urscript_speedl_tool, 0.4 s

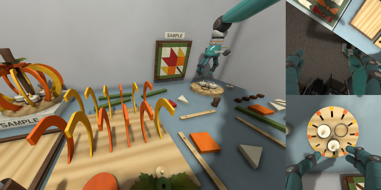R 374 155 557, -1 100 0, -95 -1 -32, 54, tips 0 -36 146, 12 35 147, -12 35 146. L -396 -82 -223, 0 100 0, 70 0 72, 126, tips 0 75 145, 12 -74 147, -12 -74 147. Base. Head -46 29. Camera 234, 0 48 88, 100 0 0

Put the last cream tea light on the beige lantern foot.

speedl(in_tool([0.002, -0.001, -0.029, 0.00, 0.00, 0.00]), a=5) # right
rq_move(144) # right
set_thumb([0.000, 0.000, 0.000]) # right
set_index([0.000, 0.000, 0.000]) # right
set_middle([0.000, 0.000, 0.000]) # right
speedl(in_tool([0.000, 0.000, 0.000, 0.00, 0.00, 0.00]), a=5) # left
rq_move(0) # left
set_thumb([0.000, 0.000, 0.000]) # left
set_index([0.000, 0.000, 0.000]) # left
set_middle([0.000, 0.000, 0.000]) # left
set_base([0.000, 0.000, 0.000])
set_head([0.00, 0.00])
